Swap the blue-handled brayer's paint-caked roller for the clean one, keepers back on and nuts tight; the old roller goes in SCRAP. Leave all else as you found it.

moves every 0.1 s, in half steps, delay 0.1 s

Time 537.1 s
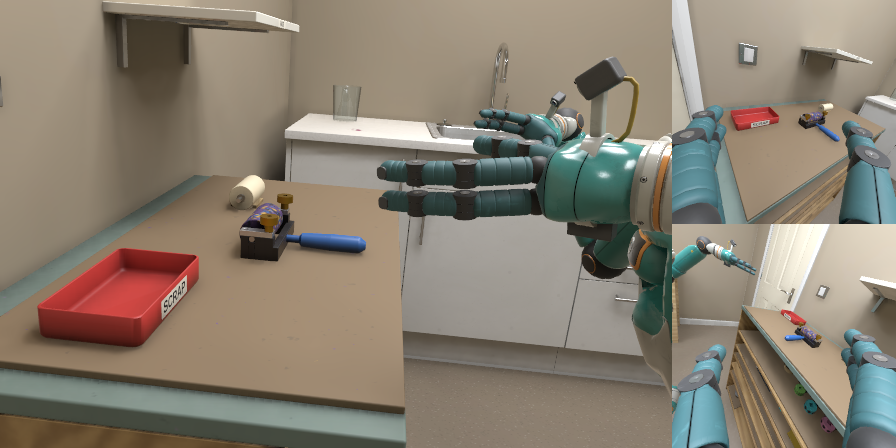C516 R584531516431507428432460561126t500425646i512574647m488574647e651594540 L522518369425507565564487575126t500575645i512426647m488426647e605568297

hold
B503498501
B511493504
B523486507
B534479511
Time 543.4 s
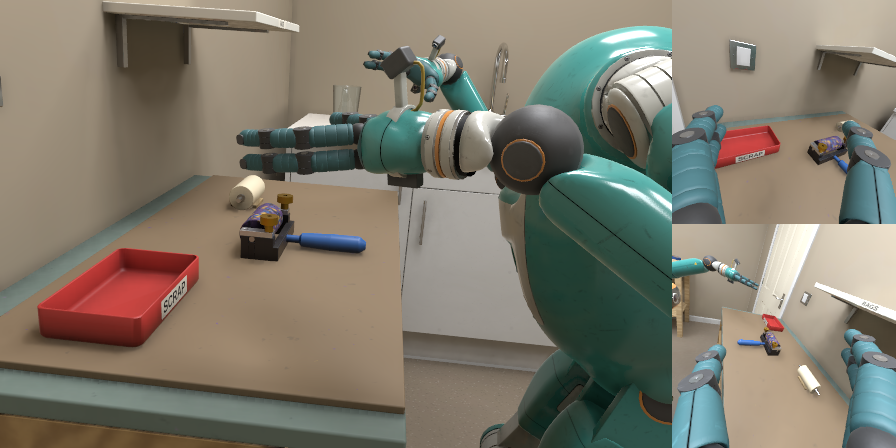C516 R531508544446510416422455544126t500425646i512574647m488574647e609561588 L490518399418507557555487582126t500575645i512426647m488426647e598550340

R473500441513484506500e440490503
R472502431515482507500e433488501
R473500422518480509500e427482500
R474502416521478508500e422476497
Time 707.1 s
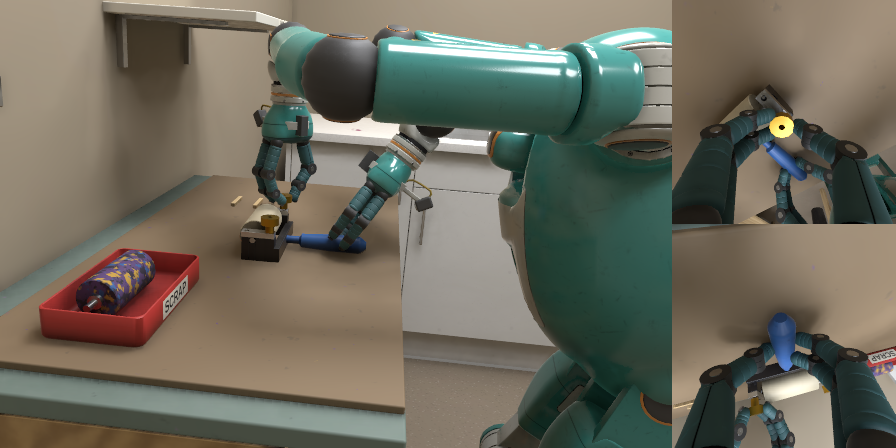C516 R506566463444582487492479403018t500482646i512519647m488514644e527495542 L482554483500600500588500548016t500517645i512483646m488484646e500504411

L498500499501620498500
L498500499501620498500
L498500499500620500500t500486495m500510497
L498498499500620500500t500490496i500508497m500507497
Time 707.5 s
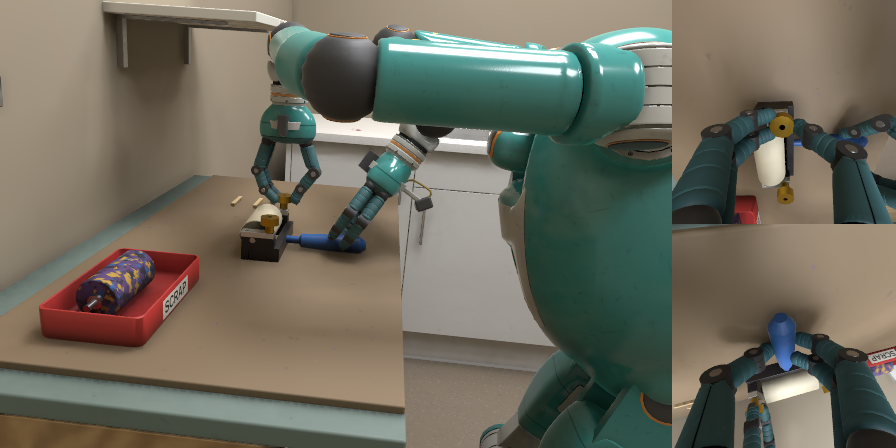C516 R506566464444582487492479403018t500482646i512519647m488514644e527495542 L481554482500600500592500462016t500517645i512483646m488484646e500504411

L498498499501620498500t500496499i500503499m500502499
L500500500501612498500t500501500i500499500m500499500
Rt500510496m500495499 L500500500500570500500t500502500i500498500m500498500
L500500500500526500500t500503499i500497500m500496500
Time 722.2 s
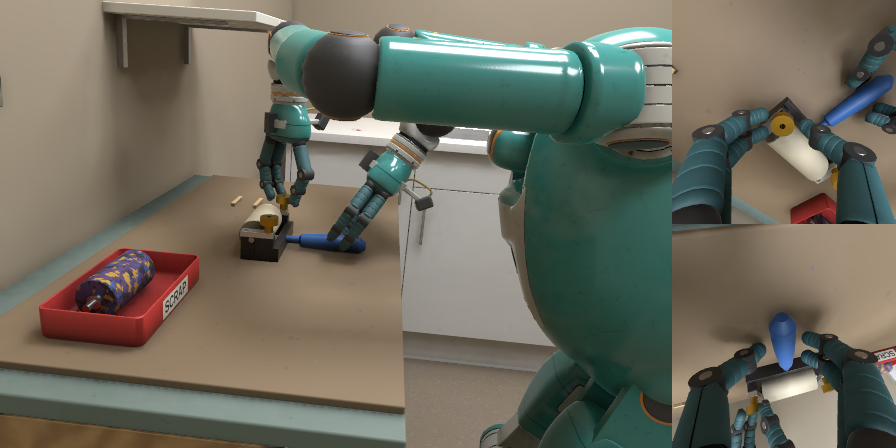C516 R506565464445582487492479403039t500471646i512528647m488527647e528495543 L481552482500600500564500424033t500525645i512475647m488475647e500503410

R508476503t500490500i500511500m500511500 L500456486500500504500t500514500i500487500m500487500
R509468508t500491500 L499456471501500510500
R512460515 L498468450502500515500
R511454523498500499500 L498482428503500521500
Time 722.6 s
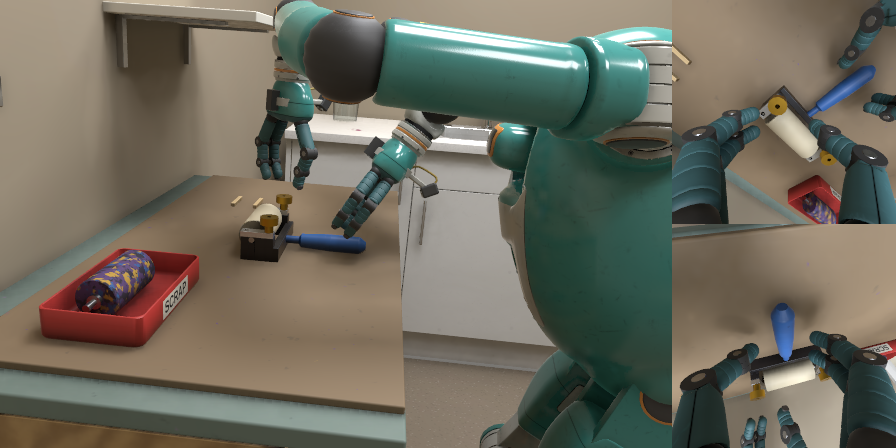C516 R508558466444582487492479403058t500462646i512537647m488537647e529490545 L481544476492600501564506424058t500538645i512463647m488463647e501498403

R507454537 L496486411505500526500
R502456550498500499500 L496486401505500529500
R500454554497500498500 L497486399505500529500
R500458554 L497486399504500531500
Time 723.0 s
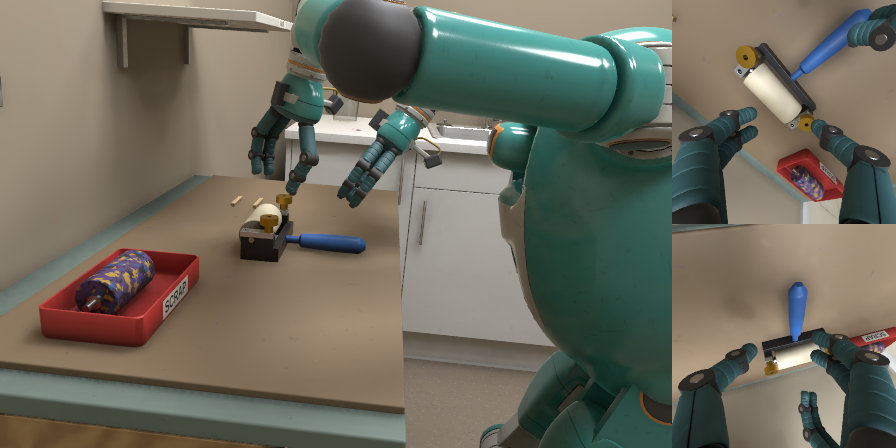C516 R509548475445582485492477403060t500461646i512538647m488538647e534484557 L479541456471596505561523424060t500539645i512463647m488463647e507496379

R500462549499498497500e537468558 L497486399504500531500
R500466542499498497500 L497488409505500526500
R498470537 L498490423503500521500
R498478529498500499500 L496494441503500518500
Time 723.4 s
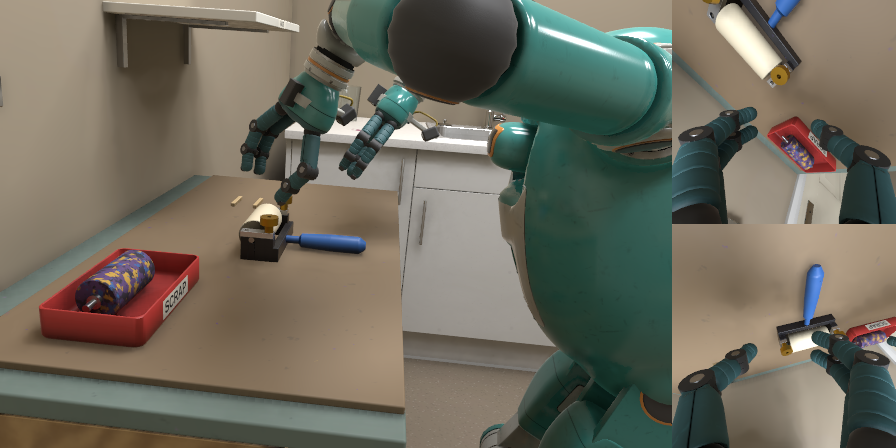C516 R509541485446583484492476403060t500461646i512538647m488538647e542479568 L478538436452587509555537425060t500539645i512463647m488462647e521493358

R498484522 L496496460502500513500
R499488516 L497498475500500507500
L498498487
hold
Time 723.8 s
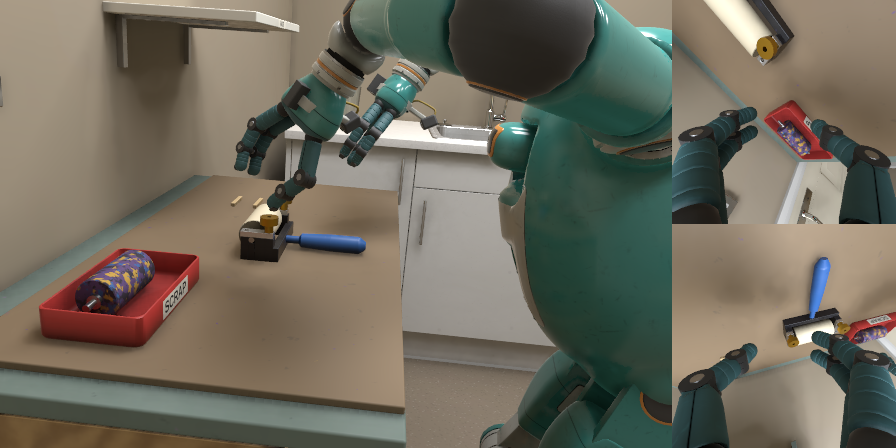C516 R509538488447583483492476403060t500461646i512538647m488538647e545478572 L477537430446584510552542426060t500539645i512463647m488462647e527492352

L500500500500500500500
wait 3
R499500502
hold
hold
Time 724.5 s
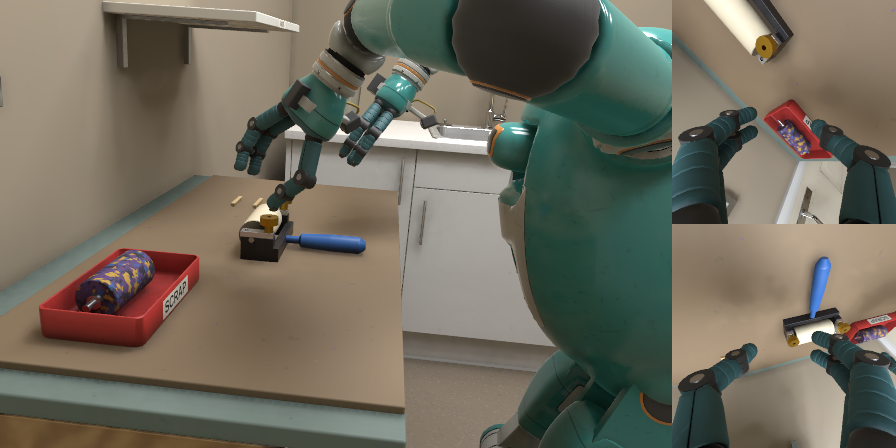C516 R509538488447583484492476403060t500461646i512538647m488538647e545478572 L477537430446584510552542426060t500539645i512463647m488462647e527492352

hold
hold
hold
hold
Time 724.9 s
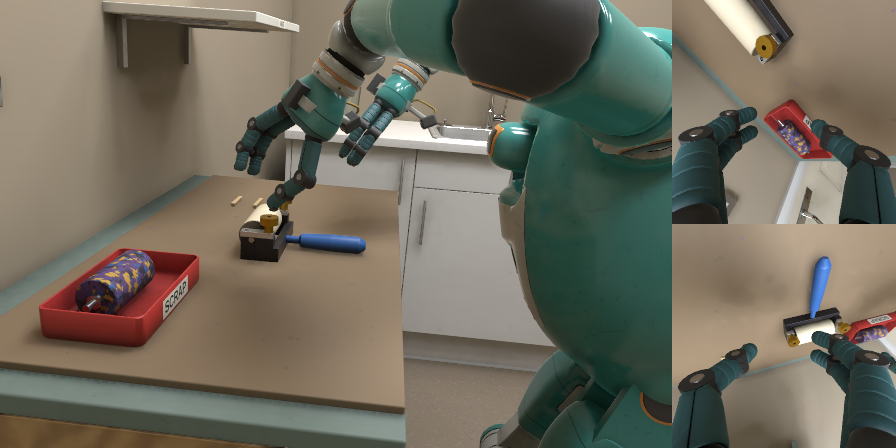C516 R509538488447583484492476403060t500461646i512538647m488538647e545478572 L477537430446584510552542426060t500539645i512463647m488462647e527492352

hold
hold
hold
hold
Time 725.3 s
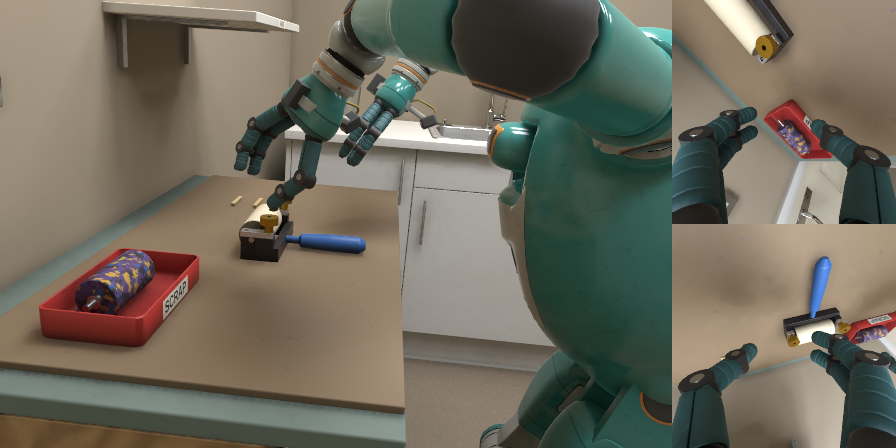C516 R509538488447583484492476403060t500461646i512538647m488538647e545478572 L477537430446584510552542426060t500539645i512463647m488462647e527492352

done
